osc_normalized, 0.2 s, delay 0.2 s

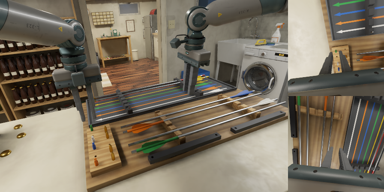R 618 -332 112, 11 -2 -99, 97 -21 11, 23. L 707 49 99, 0 0 -100, -21 -98 0, 24. Base. Camera 202 128 373, 78 -47 -42, -54 -84 -7

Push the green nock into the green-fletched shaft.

[-0.294, 0.020, -0.041, 0.010, 0.047, -0.001, 0.65, 0.000, 0.000, 0.000, 0.000, 0.000, 0.000, 0.62, 0.000, 0.000, 0.000]
